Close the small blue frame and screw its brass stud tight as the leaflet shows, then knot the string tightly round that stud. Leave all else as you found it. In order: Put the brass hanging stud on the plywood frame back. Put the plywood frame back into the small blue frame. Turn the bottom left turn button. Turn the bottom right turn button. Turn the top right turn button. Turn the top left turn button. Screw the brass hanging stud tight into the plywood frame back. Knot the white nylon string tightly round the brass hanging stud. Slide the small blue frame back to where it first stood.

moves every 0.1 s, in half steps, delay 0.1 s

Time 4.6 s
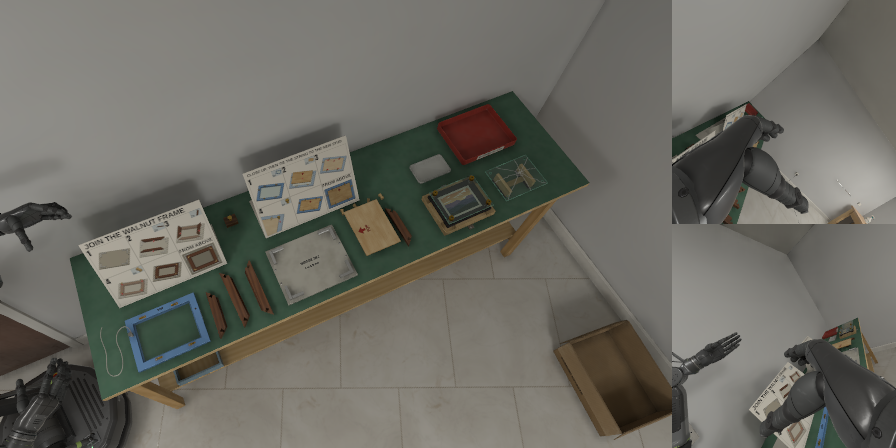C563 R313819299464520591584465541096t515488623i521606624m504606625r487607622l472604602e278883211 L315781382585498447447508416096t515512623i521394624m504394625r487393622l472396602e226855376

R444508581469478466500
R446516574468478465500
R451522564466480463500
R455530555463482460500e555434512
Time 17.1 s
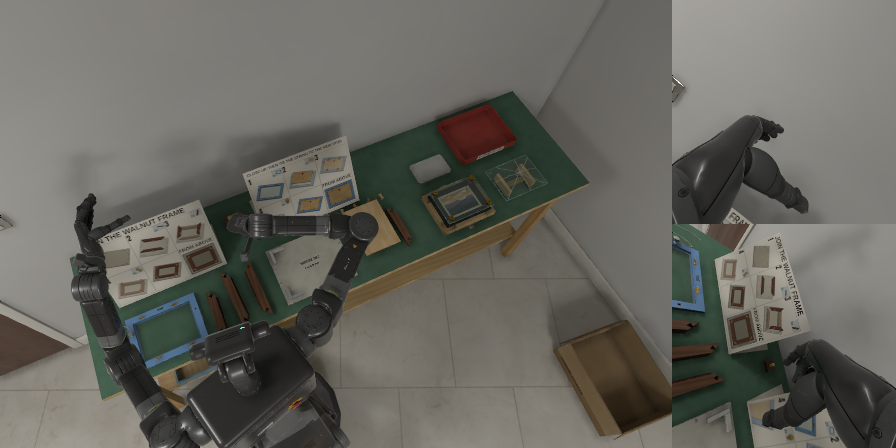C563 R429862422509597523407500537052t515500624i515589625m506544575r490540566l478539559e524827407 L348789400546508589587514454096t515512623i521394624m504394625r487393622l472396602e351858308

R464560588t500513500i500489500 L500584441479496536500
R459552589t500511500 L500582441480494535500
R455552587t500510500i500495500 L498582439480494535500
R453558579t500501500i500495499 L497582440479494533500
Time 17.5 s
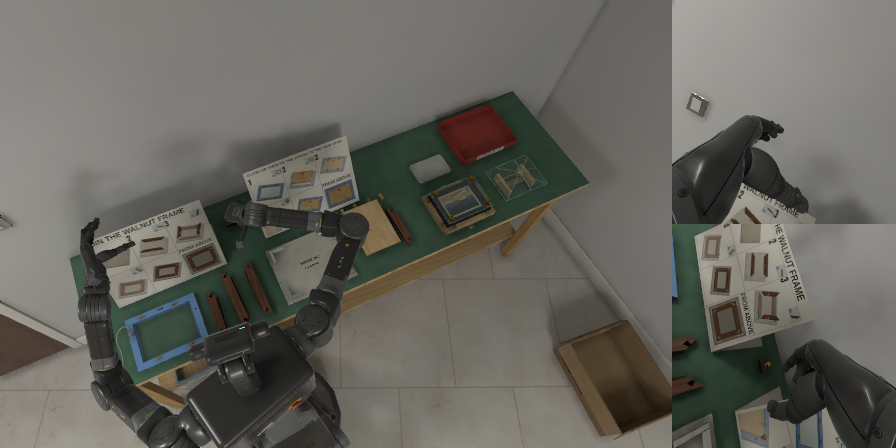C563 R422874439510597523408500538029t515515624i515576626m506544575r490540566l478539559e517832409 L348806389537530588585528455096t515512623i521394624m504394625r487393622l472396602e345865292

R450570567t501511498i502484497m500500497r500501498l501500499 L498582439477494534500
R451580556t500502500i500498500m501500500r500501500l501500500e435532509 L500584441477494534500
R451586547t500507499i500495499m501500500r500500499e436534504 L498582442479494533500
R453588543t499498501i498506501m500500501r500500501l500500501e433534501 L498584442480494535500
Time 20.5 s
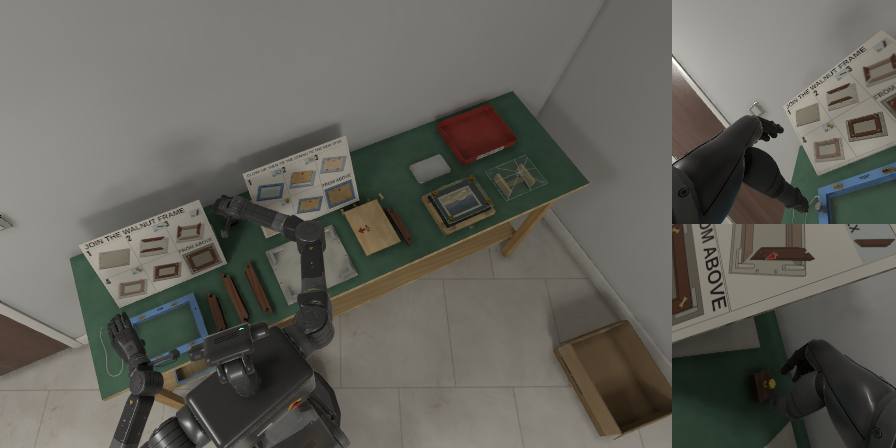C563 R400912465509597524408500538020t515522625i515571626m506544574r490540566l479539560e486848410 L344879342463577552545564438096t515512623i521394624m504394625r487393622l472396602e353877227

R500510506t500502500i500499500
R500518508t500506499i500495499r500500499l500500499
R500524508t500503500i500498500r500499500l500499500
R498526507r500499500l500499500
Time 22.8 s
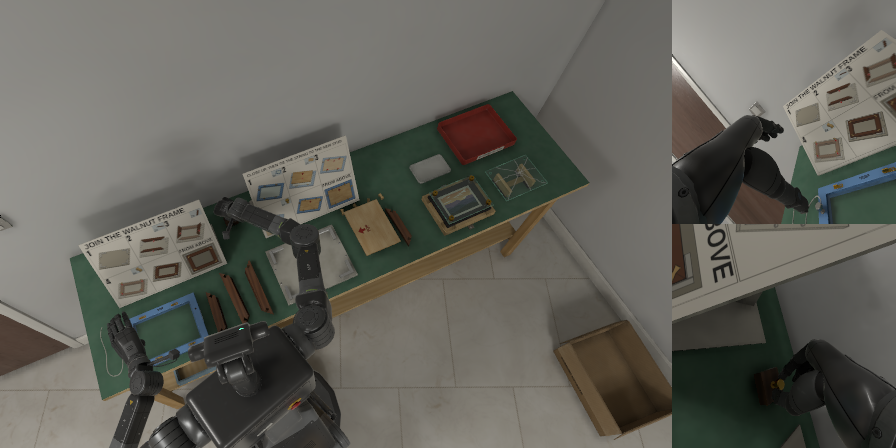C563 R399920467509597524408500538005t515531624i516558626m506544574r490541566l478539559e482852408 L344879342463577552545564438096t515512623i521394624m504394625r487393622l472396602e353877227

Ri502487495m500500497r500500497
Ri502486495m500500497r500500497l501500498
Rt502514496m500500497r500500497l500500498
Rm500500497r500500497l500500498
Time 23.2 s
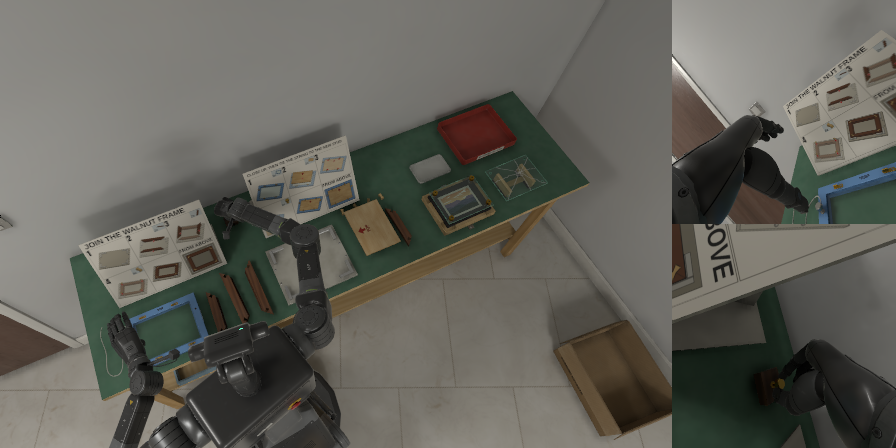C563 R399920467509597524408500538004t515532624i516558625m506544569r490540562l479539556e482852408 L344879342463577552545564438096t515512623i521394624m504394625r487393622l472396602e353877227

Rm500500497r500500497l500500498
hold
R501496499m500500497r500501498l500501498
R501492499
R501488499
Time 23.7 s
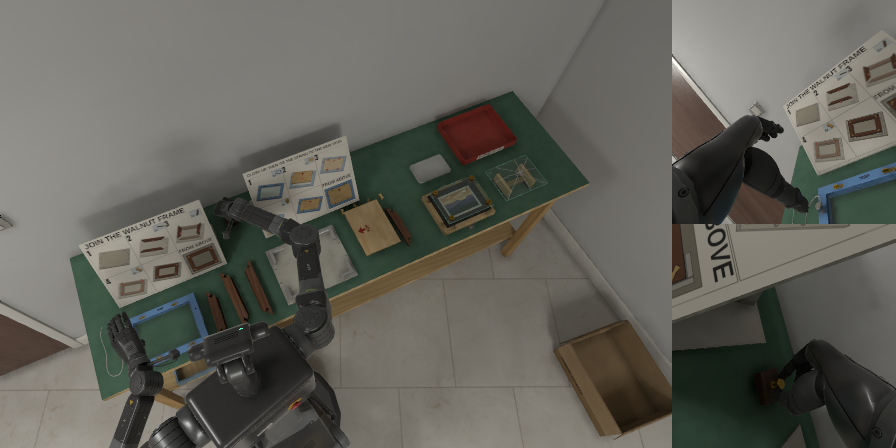C563 R399920467509597524408500538004t515532624i516558625m506544565r491541558l479540553e482852408 L344879342463577552545564438096t515512623i521394624m504394625r487393622l472396602e353877227

R501480499m500501498r499501499l500501499
R501474499
R501466499
R500468497r500501499l500501499
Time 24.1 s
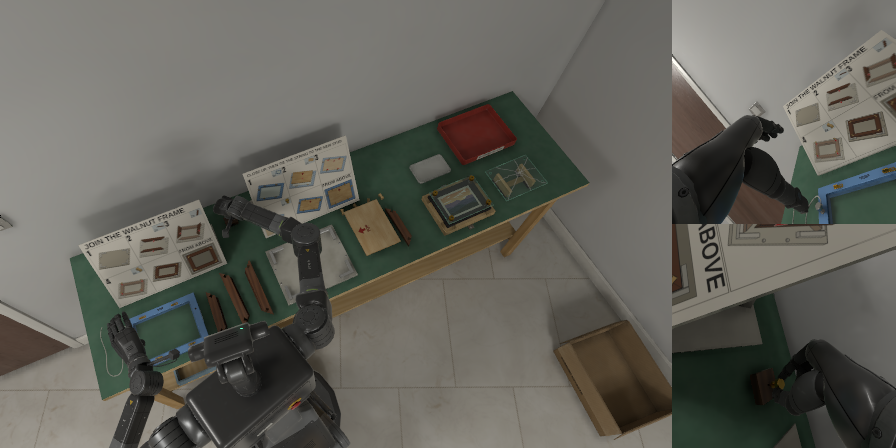C563 R400916467509597524408499538005t515532624i516558625m506545563r490542557l478541552e483850409 L344879342463577552545564438096t515512623i521394624m504394625r487393622l472396602e353877227

R500472497
R501480499
hold
hold
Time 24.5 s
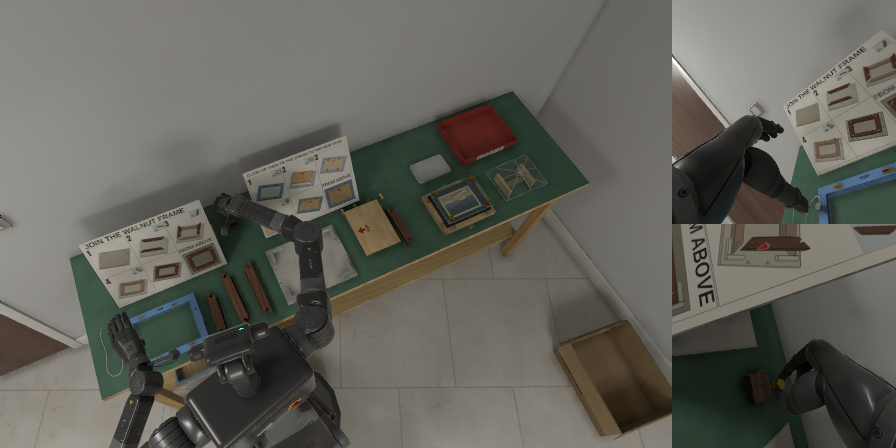C563 R399912467509597524408499538005t515532624i516558625m506545563r490542556l478542551e484849410 L344879342463577552545564438096t515512623i521394624m504394625r487393622l472396602e353877227

hold
R509484492
R518468484
R529440473e552468512
R541420462e566458513
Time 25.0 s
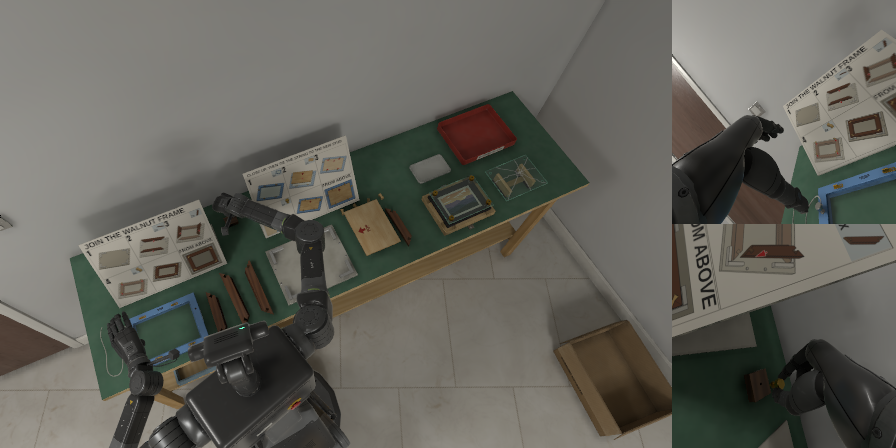C563 R401908465509597524408499538005t515532624i516558625m506545563r490542556l478542551e489846411 L344879342463577552545564438096t515512623i521394624m504394625r487393622l472396602e353877226

R549406455
R553402451
R553402448499500499500
R552404444
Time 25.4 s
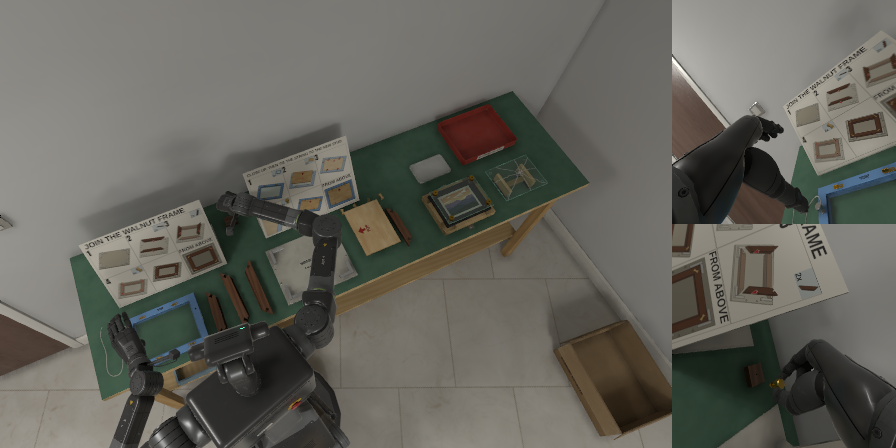C563 R410891457509597524408499538005t515532624i516558625m506545563r490542556l478542551e504838411 L344879342463577552545564438096t515512623i521394624m504394625r487393622l472396602e353877226

R551414431
R550426419
R551440410
R548454410500496503500e562478481
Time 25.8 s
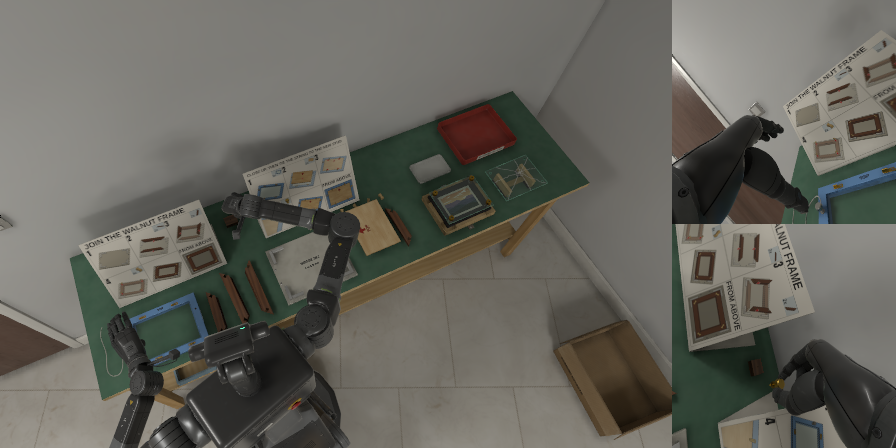C563 R419877446509597524408499538005t515532624i516558625m506545563r490542556l478542551e514833410 L344879342463577552545564438096t515512623i521394624m504394625r487393622l472396602e353877226

R542478421501488507500e570482476
R537498436502480514500
R532518452503474519500
R530528462505468523500t503515495r500501500
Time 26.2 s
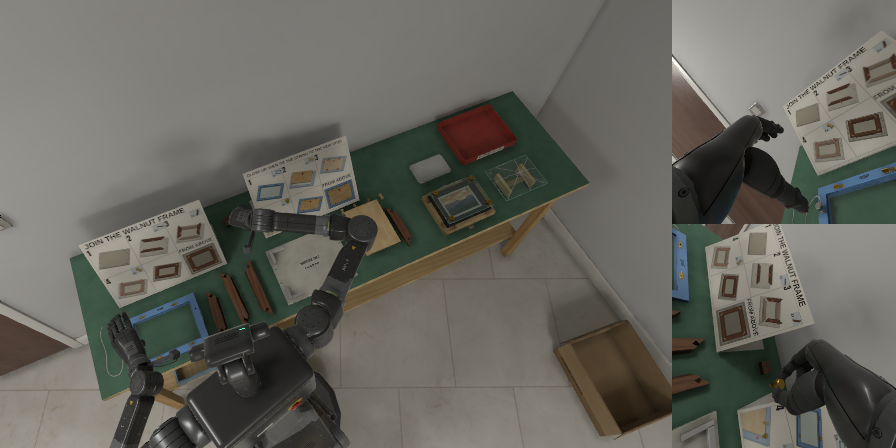C563 R427871431503596527405494532005t515532624i516558625m506545563r490542556l478542551e527830405 L344879341463577552545564438096t515512623i521394624m504394625r487393622l472396602e353877226

R525534469505466523500
R524532473505468523500 L499498499
R518524478505476517500
R512516484502484511500
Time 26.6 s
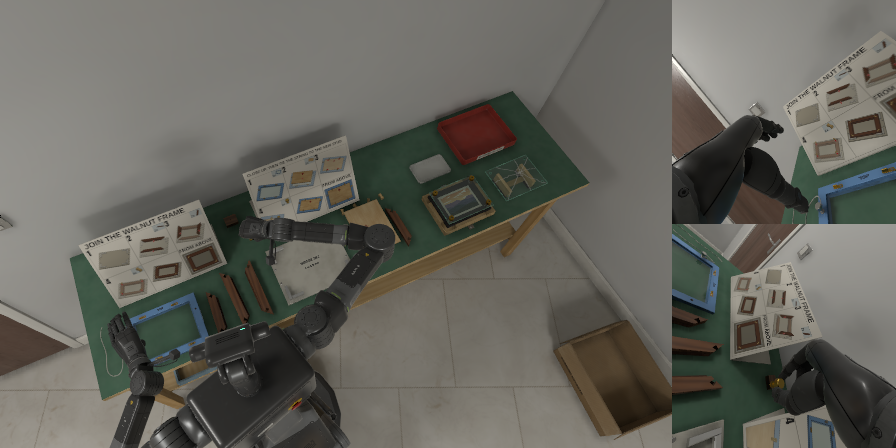C563 R432877424483594529403479511004t516532624i516558626m506545563r490543556l478542551e540830397 L344879342462577552545564438096t515512623i521394624m504394625r487393622l472396602e353877226

hold
hold
hold
Rt500514496
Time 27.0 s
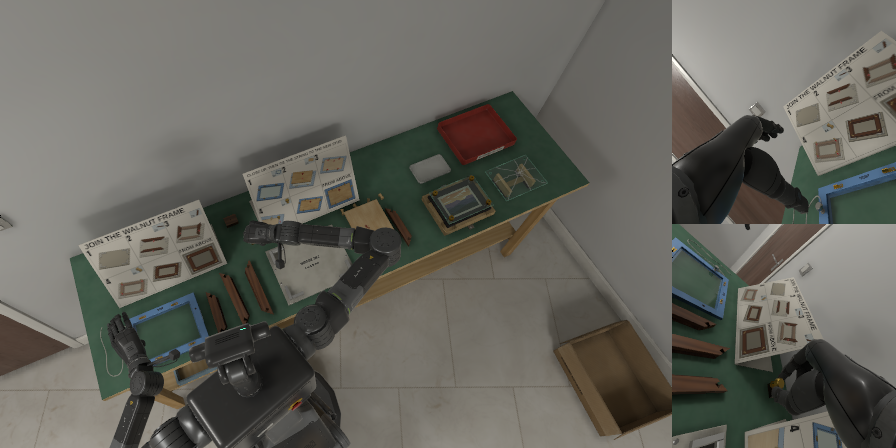C563 R433879422476593528404474504004t517533624i516558626m506545563r490543556l478542551e543829395 L344879341462577552545564438096t515512623i521394624m504394625r487393622l472396602e353877226

hold
R497500500
hold
hold
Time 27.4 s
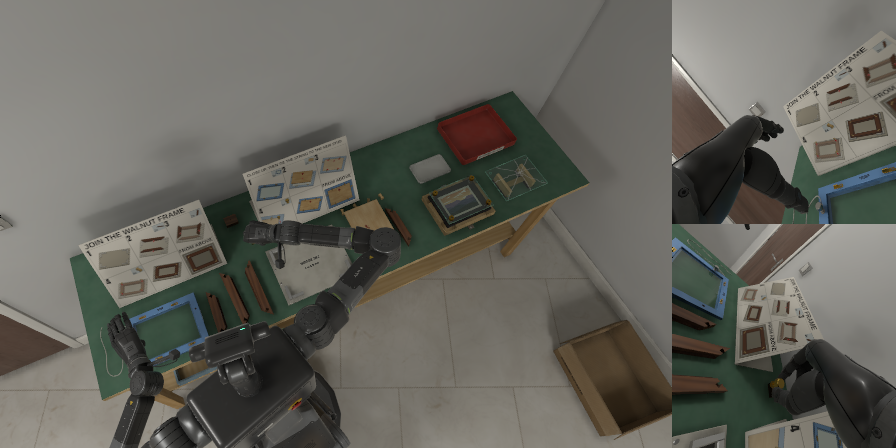C563 R433880422476593528404474504004t516532624i516558626m506545563r490543556l478542551e543829395 L344879341462577552545564438096t515512623i521394624m504394625r487393622l472396602e353877226

hold
hold
B497497499
R499498499501500501500 B493490498
B488483497
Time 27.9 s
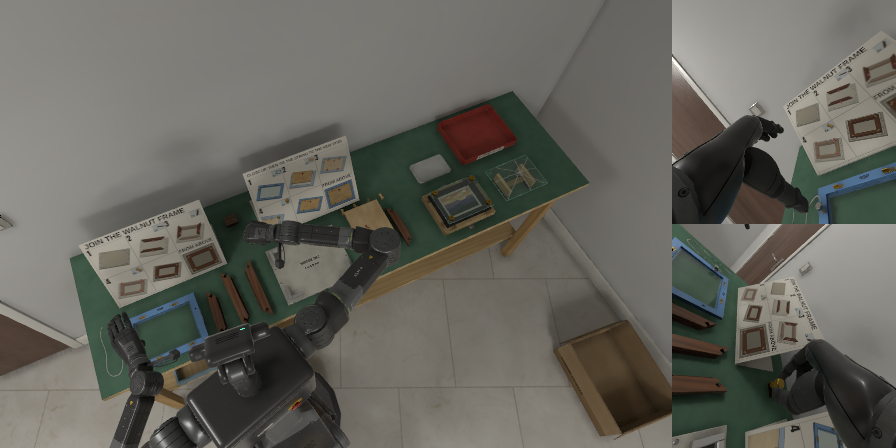C563 R433880422476593528404474504004t516532624i516558626m506545563r490543556l478542551e544829395 L344879342463577552545564438096t515512623i521394624m504394625r487393622l472396602e354877226

B483476495
B477470493
B473464492
B470459491
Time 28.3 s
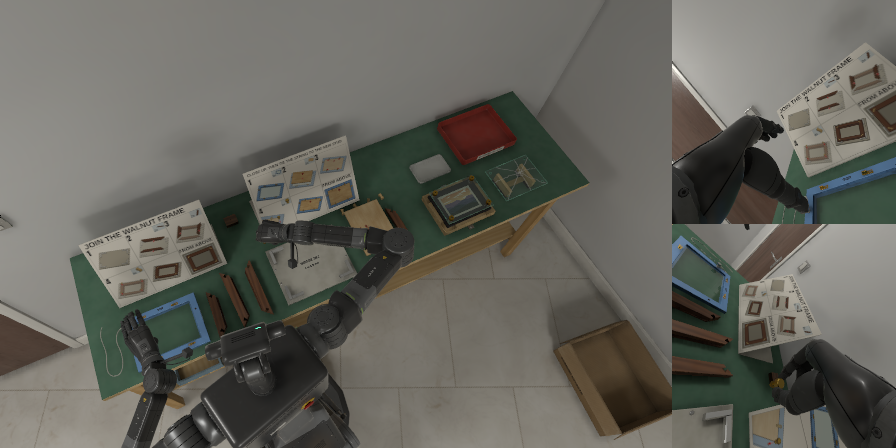C563 R446880424476593529404473505004t516532624i516558626m506545563r490543556l478542551e557829394 L356879344464577552544564437096t515512623i521394624m504394625r487393622l472396602e364877229

B466454490
B463451489
B461447488
B459445488
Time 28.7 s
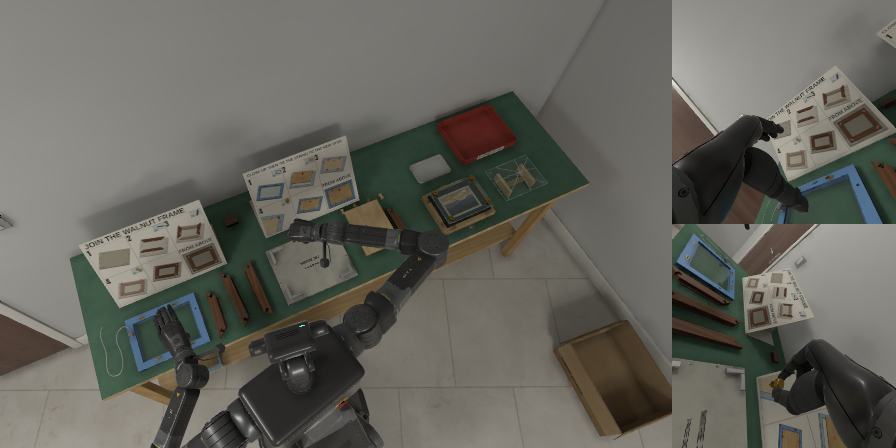C563 R474880425477593530404473508004t516532624i516558626m506545563r490543556l478542551e584829393 L382879349465577553542564436096t515512623i521394624m504394625r487393622l472396602e386877233

B457443488
B458443488
B457442487
B458444487
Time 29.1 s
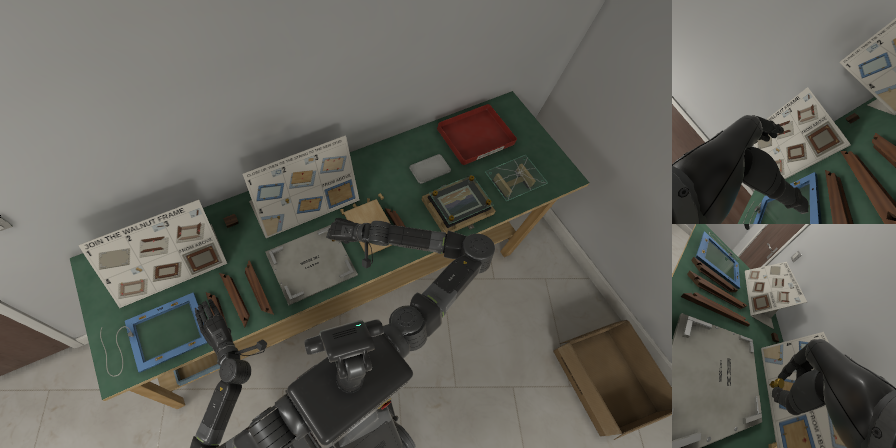C563 R509880427478593531404473511004t516532624i516558626m506545563r490543556l478542551e617829390 L414879353467577555540564434096t515512623i521394624m504394625r487393622l472396602e414877238

B460447488
B462449489
B465453490
B468457491
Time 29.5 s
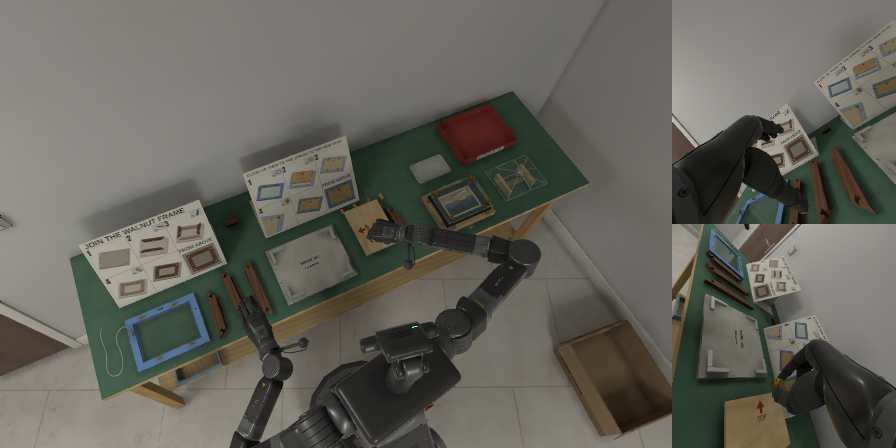C563 R544880426479593531405473515004t516532624i516558626m506545563r490543556l478542551e650829386 L446879356469577556537564433096t515512623i521394624m504394625r487393622l472396602e441877241

B472462492
B476467492
B480474494
B485480496
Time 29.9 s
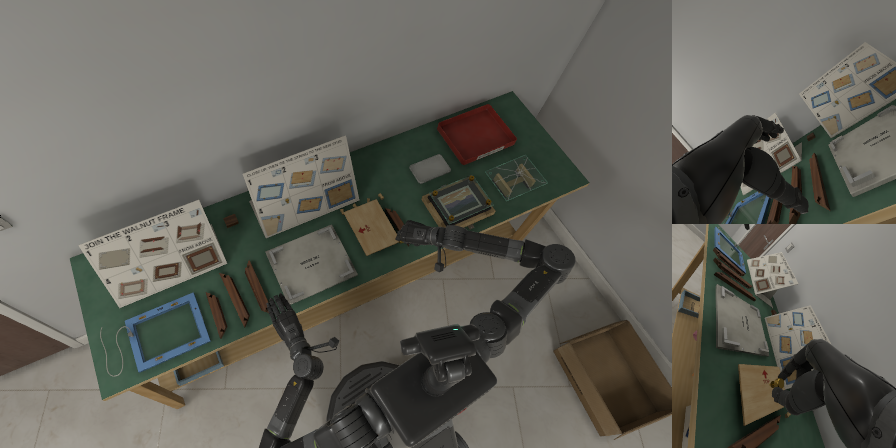C563 R570880425479592532405473518004t516532624i516558626m506545563r490543556l478542551e676829382 L470879358470577557535564432096t515512623i521394624m504394625r487393622l472396602e464877243

B491487497
R493500501 B496494498
B498496499
B497491499
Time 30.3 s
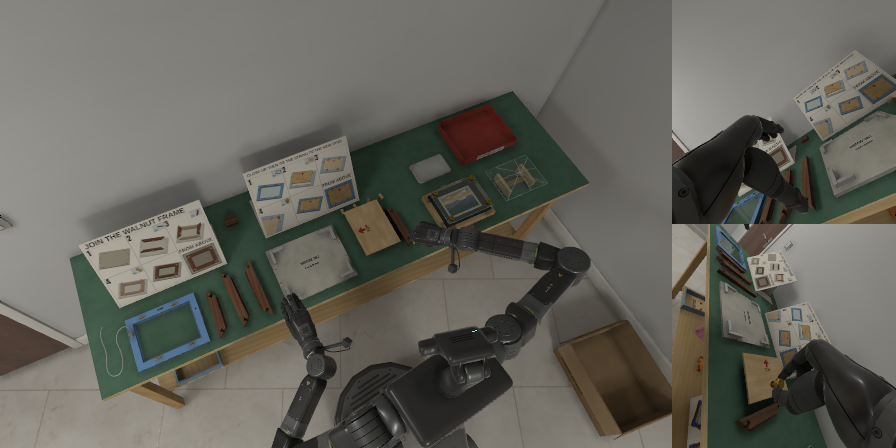C563 R577880425480592532405473518004t516532624i516558626m506545563r490543556l478542551e681829382 L477879359471577557535564432096t515512623i521394624m504394625r487393622l472396602e468877243

B494483497
B492475496
B489468494
B487460493
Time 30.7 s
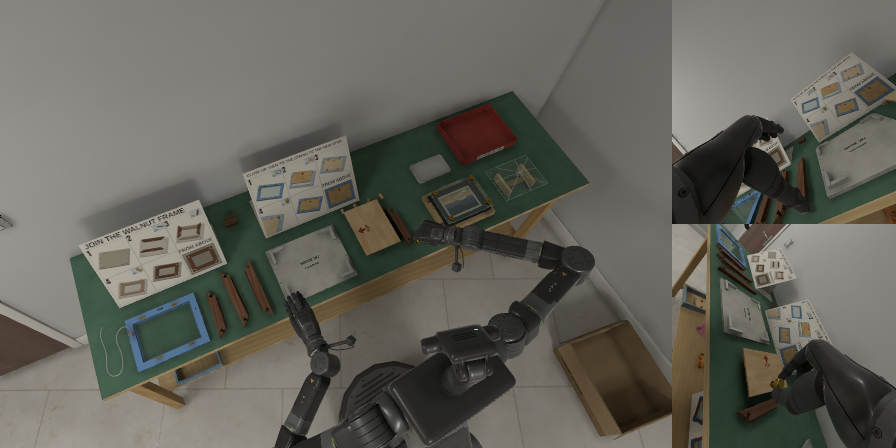C563 R585880427481593532405473519004t516532624i516558626m506545563r490543556l478542551e693829382 L484879361472577557534564431096t515512623i521394624m504394625r487393622l472396602e477877248

B485454492
B483449491
B481445490
B480442490
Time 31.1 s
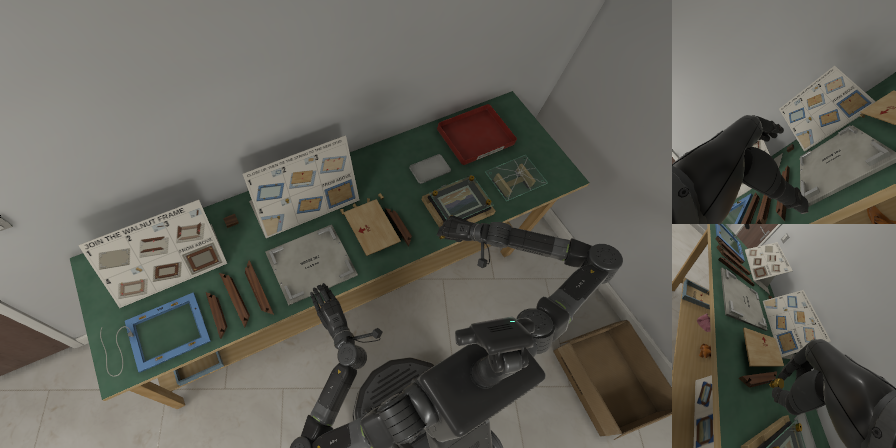C563 R606880431481593533406473521004t516532624i516558626m506545563r490543556l478542551e710829384 L504879368473577558533564431096t515512623i521394624m504394625r487393622l472396602e492877253

B479439490
B479437489
B479436488
B478436488
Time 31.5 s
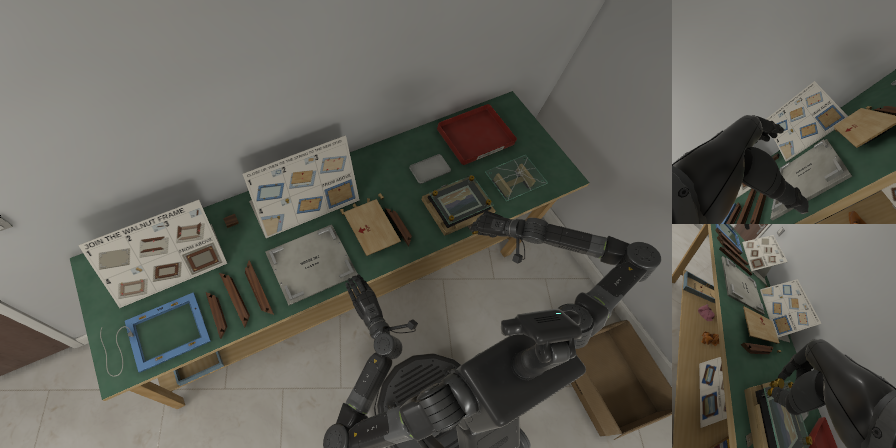C563 R637880436482593533407473524004t516532624i516558626m506545563r490543556l478542551e739829386 L533879376474577559531564430096t515512623i521394624m504394625r487393622l472396602e517877262

B479438489
B479439490
B481443490
B482447491
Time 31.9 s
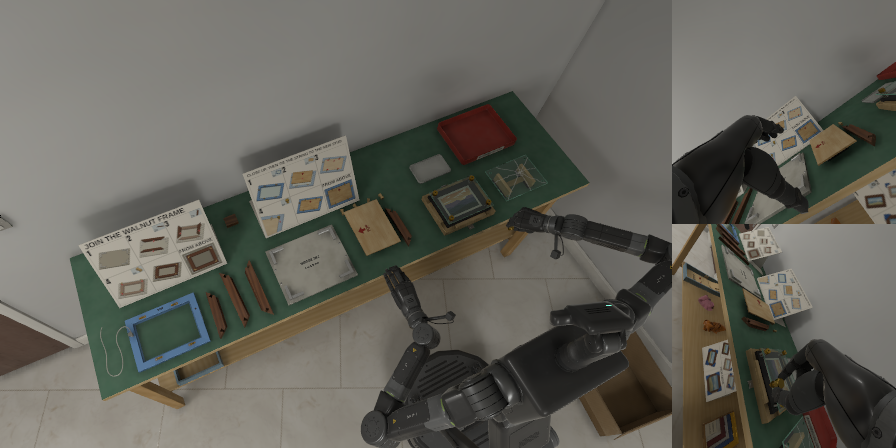C563 R670880441483593534408473527004t516532624i516558626m506545563r490543556l478542551e770829387 L564879384476577559528564429096t515512623i521394624m504394625r487393622l472396602e544877271

B484451491
B486458492
B488464494
B490470495
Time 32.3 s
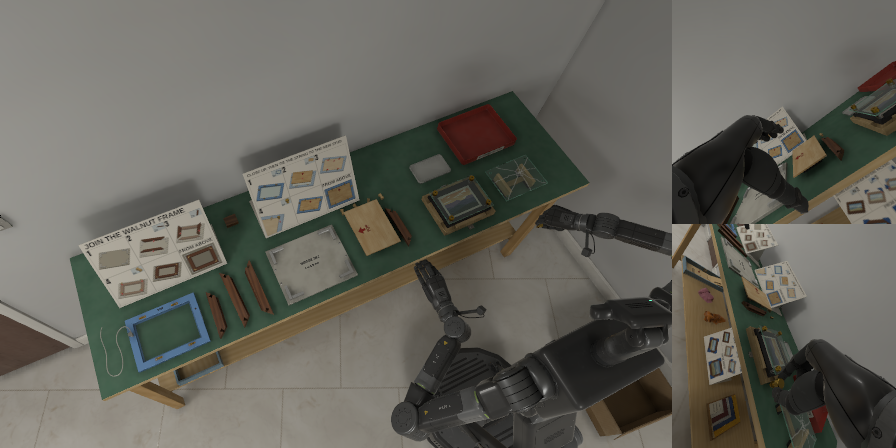C563 R696880444484593534408473530004t516532624i516558626m506545563r490543556l478542551e794829387 L588879390478577560526564428096t515512623i521394624m504394625r487393622l472396602e565877276

B492477496
B495485497
Rt499514496
hold
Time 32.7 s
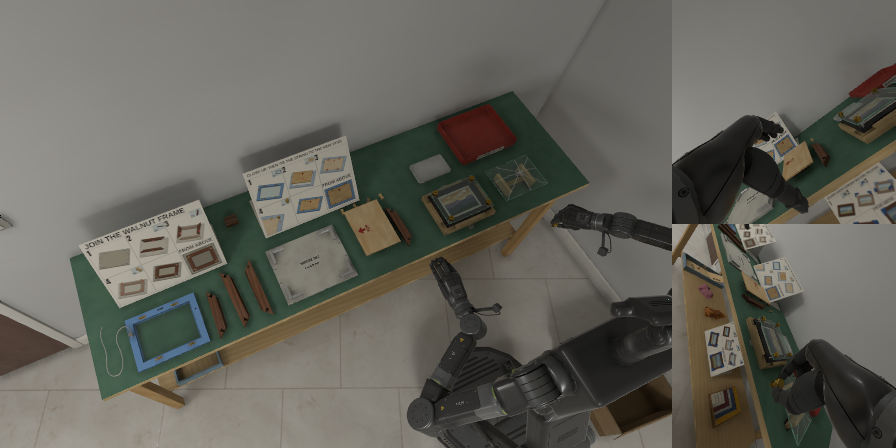C563 R708880445484593535409473531004t516532624i516558626m506545563r490543556l478542551e806829387 L600879392478577560525564428096t515512623i521394624m504394625r487393622l472396602e575877279

hold
hold
Rt503514495
hold
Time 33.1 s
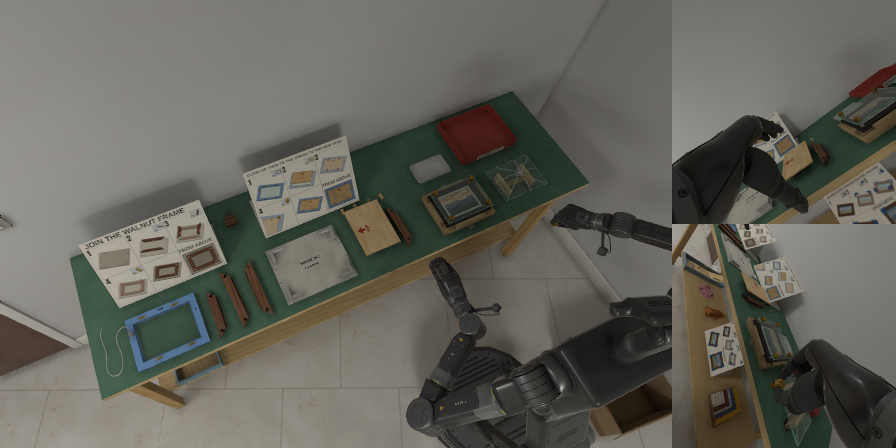C563 R707880445485593534409473531004t513532624i516558626m506545563r490543556l478542551e806829387 L599879392479577560526564428096t515512623i521394624m504394625r487393622l472396602e576877279

hold
hold
hold
L491504505t500499500i500501500m500502500r500502500l500501501
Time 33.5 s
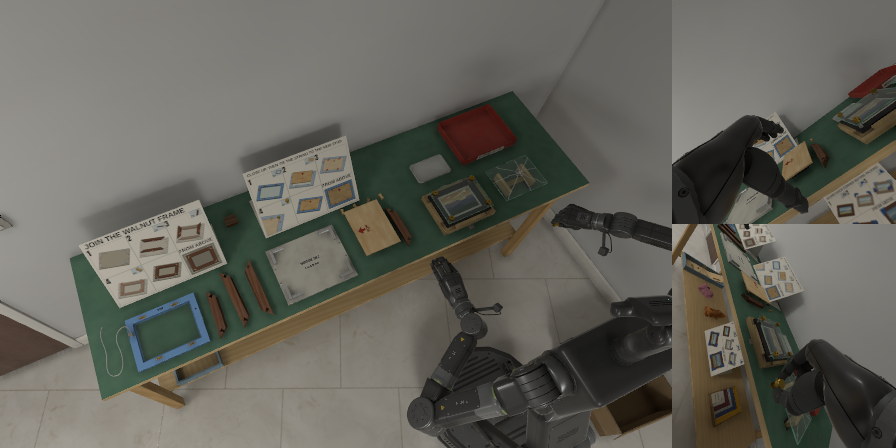C563 R708880445484593534409473531004t514532624i516558626m506545563r490543556l478542551e806829387 L600879392479577560525564428096t515512623i521394624m504394625r487393622l472396602e576877279

L485508511t500493501i500507501m500507500r500507500l500505503
L474516519501498501500t500489501i500512501m500512500r500512500l500508504
L466522525t500485501i500514501m500512500r500512500l501508504
L458528531503496500500t500487500i500512500m500512500r500512500l501508503
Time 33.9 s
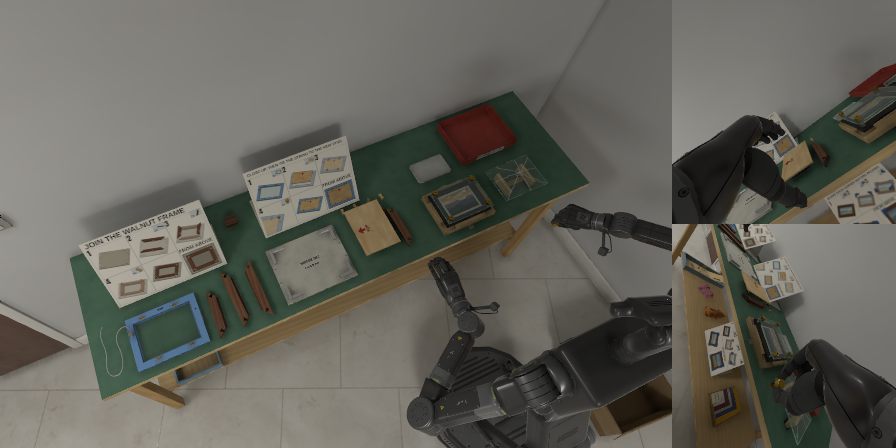C563 R707880445484593534409473531004t514532624i516558626m506545563r490543556l478542551e806829387 L597881394478577561526564428088t515505624i521402625m504401625r488401622l472401605e576877280

L453530535503496500500t500488500i500511500m500512500r500512500l500508503
L452532536503496500500t500487500i500511500m500512500r500512500l500509502
L452530536503496500500t500488500i500512500m500512500r500512500l500512501
L452530536503496500500t500490500i500507500m500511500r500511500l500512500
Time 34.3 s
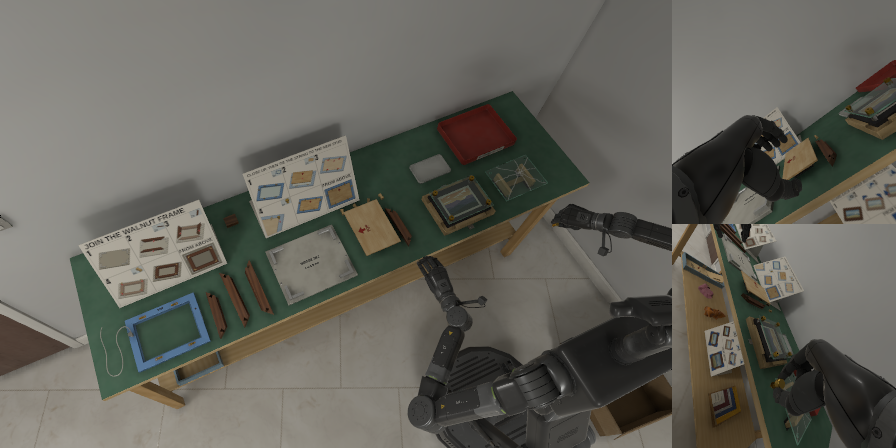C563 R707880445484593534409473531004t514532624i516558626m506545563r490543556l478542551e806829387 L589887401477576561527565429055t515488624i521418626m504417625r488417622l472412609e577879281

Rt503514496i502486495 L452530536503496500500t500494499i500504499m500502499r500506500l500508500e505508520
L452532536503496503500t500502500i500503500m500501500r500501500l500499500e505508523
L453532535503496503500t500502500i500501500r500501500l500502500
L452532536t501489498i500506499m500505499
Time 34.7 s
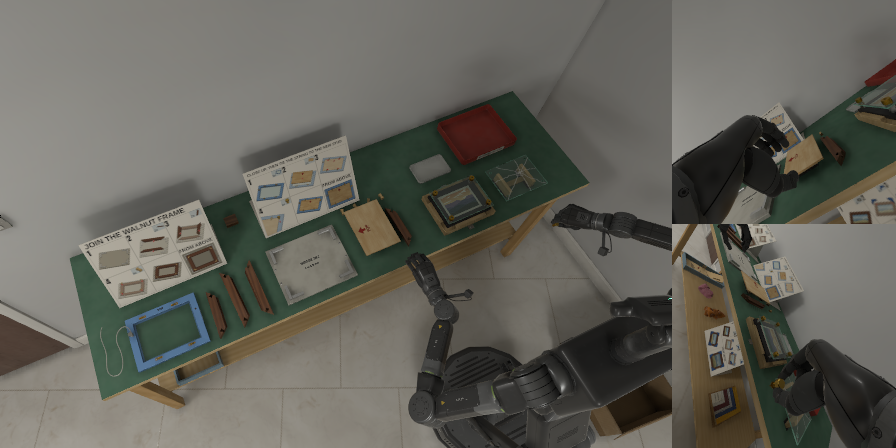C563 R707880445484593535409473531004t515532624i516558626m506545563r490543556l478542551e806829387 L579893408475575562528567431039t515479624i521427625m504425625r488427622l473423609e578881285

L452530536503496500500t500498500i500501500m500502500l500501500
L453530535503496500500t500495500i500503500m500502500l500501500
L453530535503496500500t499504501i500498501m500500501
L453532535503496500500
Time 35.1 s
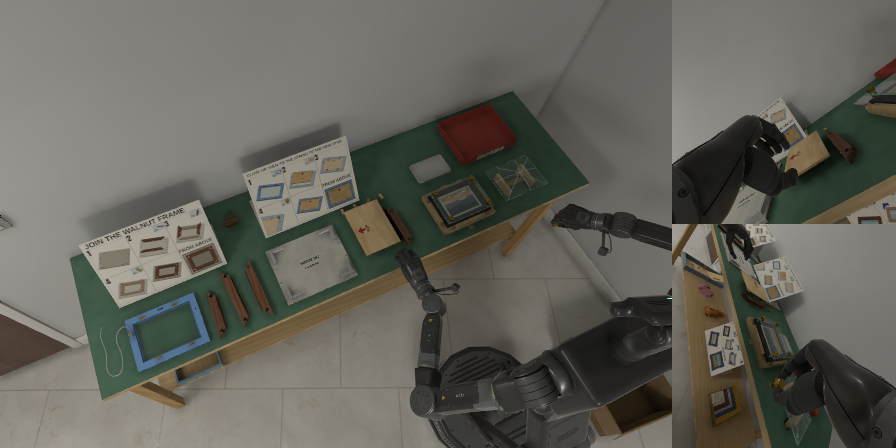C563 R707880445484593534409473531004t515532624i516558626m506545563r490543556l478542551e806829387 L570899415473573562530568433032t515476624i521430625m504428625r488428622l472424609e580884291

L455532536504496502500
L460536537
L464536538504498502500
L470540538504498502500
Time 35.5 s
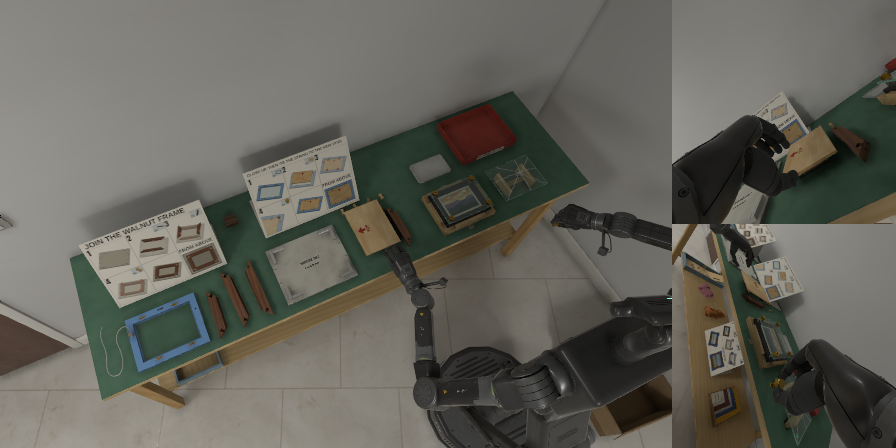C563 R707880445484593534409473531004t515532624i516558626m506545563r490543556l478542551e806829387 L562906423471572563531569435035t515478624i521428626m504428626r488428622l472425609e584887298

L477540537506498503500
L485532528
L492522518
Rt503515495 L495510507
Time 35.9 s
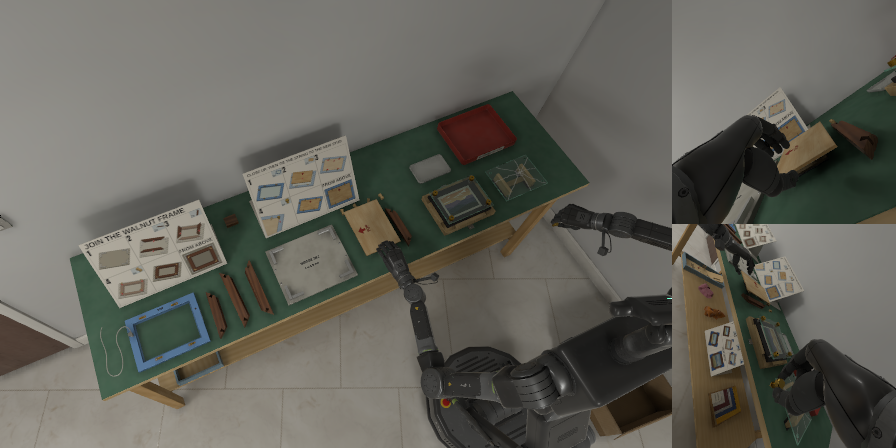C563 R707880445484593534409473531004t515532624i516558626m506545563r490543556l478542551e806829387 L557914431469570565530571437035t515478624i521428626m504428626r488428622l472425609e592892307

L499502501
hold
hold
hold
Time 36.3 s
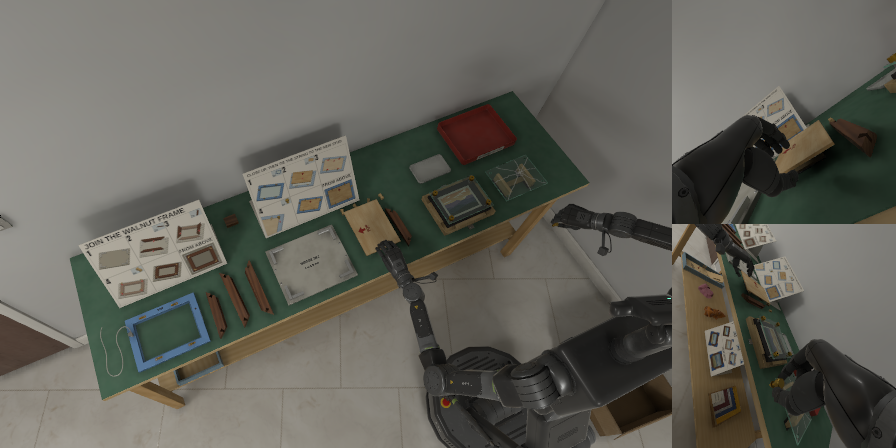C563 R707880445484593534409473531004t516533624i516558626m506545563r490543556l478542551e806829387 L556915431469570565530572437035t515478624i521428626m504428626r488428622l472425609e593893308

L494502503
L491506508503500500500
L488512516504500502500
L486516521
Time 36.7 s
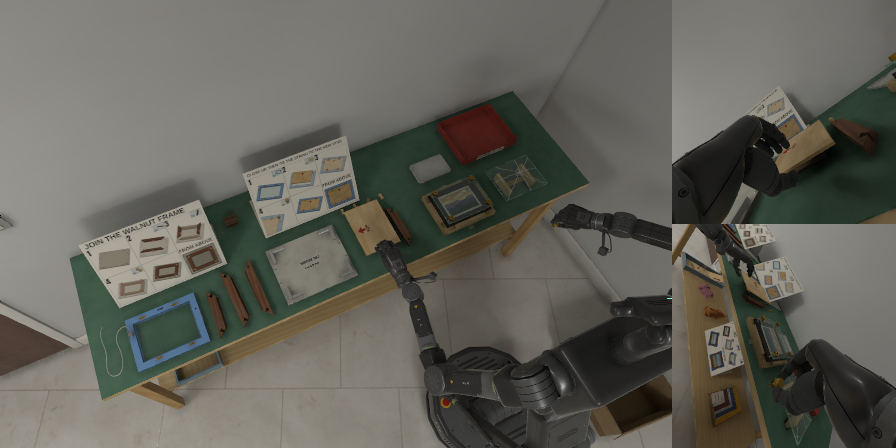C563 R707880445484593534409473531004t516533624i516558626m506545563r490543556l478542551e806829387 L555916432469569565530572438035t515478624i521428626m504428626r488428622l472425609e596894311

L485516525504500502500
Rt501514496 L486516523
L488514522
L486508521501500501500
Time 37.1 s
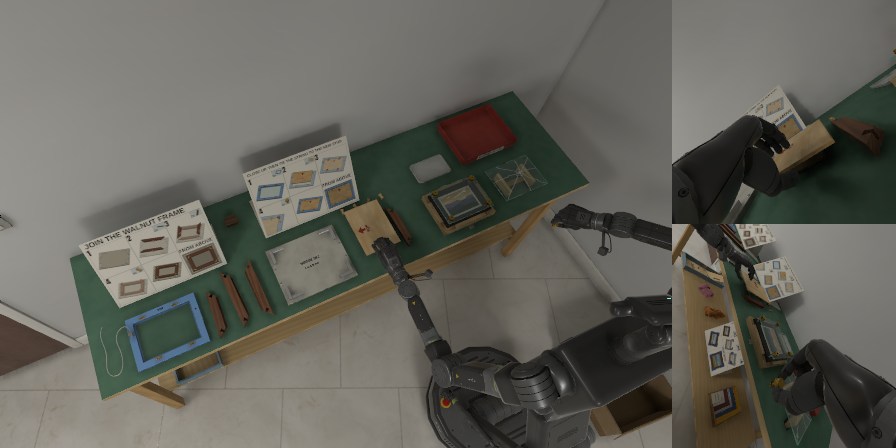C563 R707880445484593534409473531004t516533624i516558626m506545563r490543556l478542551e806829387 L553919437469568567529574439035t515478624i521428626m504428626r488428622l472425609e602895317

L486504521
L489504524
L491502519
L494500514
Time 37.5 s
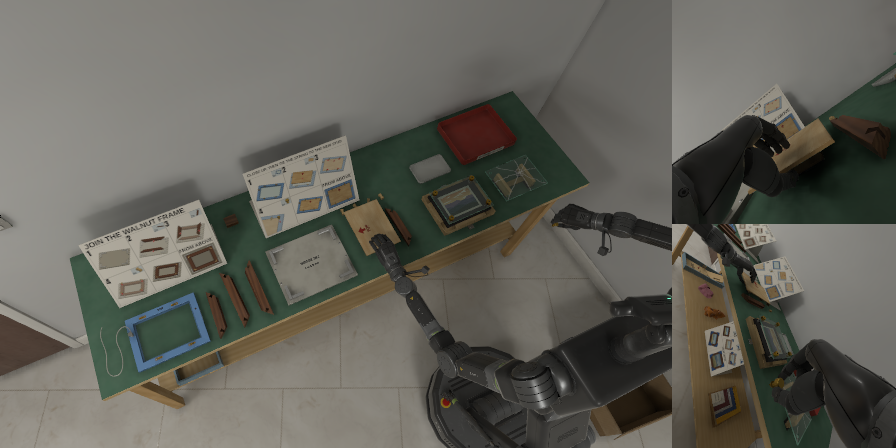C563 R707880445484593534409473531004t516533624i516558626m506545563r490543556l478542551e806829387 L551920441468567567529574439035t515478624i521428626m504428626r488428622l472425609e606894326

L494498505
hold
hold
hold
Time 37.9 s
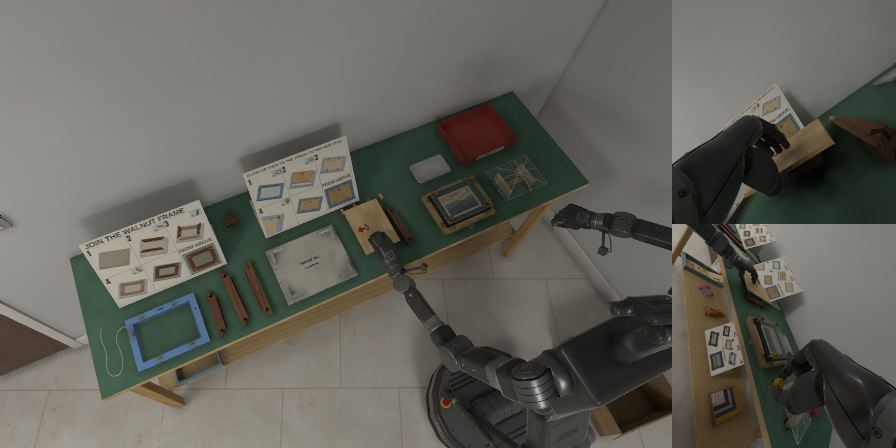C563 R707880445484593534409473531004t516533624i516558626m506545563r490543556l478542551e806829387 L550921444468567567529574439035t515479624i521428626m504428626r488428622l472425609e607893329

hold
L500498497t500497500i500504500m500503500r500503500l500502500
Lt500495500i500507500m500506500r500505500l500504500
L500498494503500500500t500499500i500507500r500505500l500505500
L500498494504500502500t500501500i500507500m500506500r500505500l500505500
L502498493504500502500t500502500i500507500m500506500r500505500l500505500
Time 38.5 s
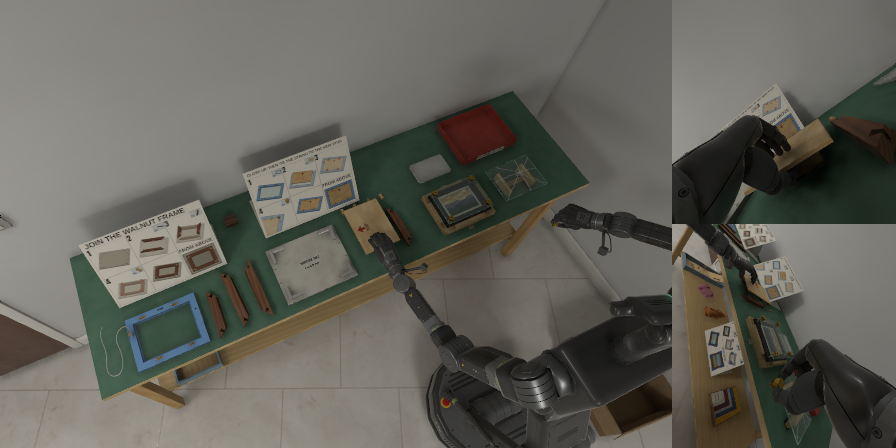C563 R707880445484593534409473531004t516533624i516558626m506545563r490543556l478542551e806829387 L550921443468566568529575440027t515476624i521435626m504434626r488433622l472430609e609893329

L502498493503500503500i500507500m500506500r500505500l500505500
L502498493504500502500i500507500m500506500r500505500l500505500
L500498492504500502500i500507500m500506500r500505500l500506500
L502498493504500502500i500505499m500506499r500505500l500506500
